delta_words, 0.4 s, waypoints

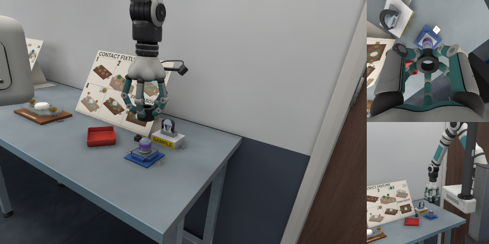R -90 210 592, 0 100 0, -71 0 -70, 44, tips 0 -31 146, 29 -10 146, 18 24 146, -18 24 145, -29 -10 146. Base. Camera 370, 3 38 93, 100 -8 0

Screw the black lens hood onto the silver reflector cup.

R left 1 down 42 away 1 tipaway 0 close 15t500509497i487505495m492489495r507489495l513505495 B500500500
